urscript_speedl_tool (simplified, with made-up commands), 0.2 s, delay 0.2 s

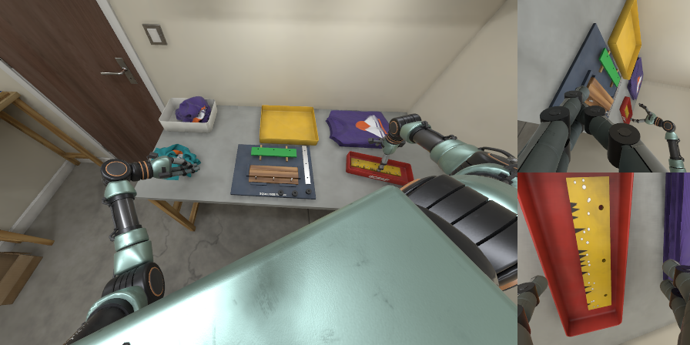R 579 656 505, 25 96 15, 26 -21 94, 120, tips 0 -69 146, 12 68 147, -12 68 147. L -253 546 386, 69 50 52, 40 -87 30, 0, tips 0 -24 140, 12 -24 157, -12 -21 156. Base. Camera 1554, 0 85 53, 100 0 0

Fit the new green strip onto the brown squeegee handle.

right: speedl(in_tool([0.229, -0.022, -0.050, -0.14, 0.18, -0.16]), a=5)
right: rq_move(73)
right: set_thumb([0.000, 0.018, 0.000])
right: set_index([0.000, -0.037, 0.000])
right: set_middle([0.000, -0.040, 0.000])
left: speedl(in_tool([0.000, 0.000, 0.000, 0.00, 0.00, 0.00]), a=5)
left: rq_move(255)
left: set_thumb([0.000, 0.000, 0.000])
left: set_index([0.000, 0.002, -0.008])
left: set_middle([0.000, 0.000, 0.000])
set_base([0.000, 0.000, 0.00])
